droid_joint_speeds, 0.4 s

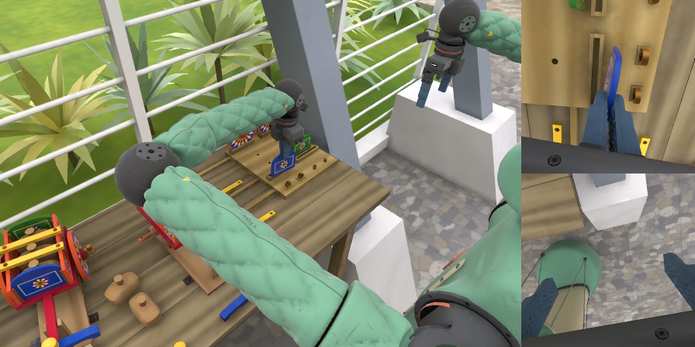R joints 128 86 -96 134 -65 110 -128, 450 -439 302, 0 0 -100, 0 -100 0, 110. L joints 102 14 -101 97 -80 80 -17, 719 -145 93, 0 0 -100, -99 14 0, 4. Torso joints 554. Base. Camera 103 526 833, 54 -50 -67, -68 -73 0

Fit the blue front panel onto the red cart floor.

[0.00, 0.00, 0.00, 0.00, 0.00, 0.00, 0.00, 0.00, 0.17, 0.25, 0.07, 0.19, 0.14, 0.12, -0.01, 1.00, -0.001, 0.000, 0.000, 0.000]
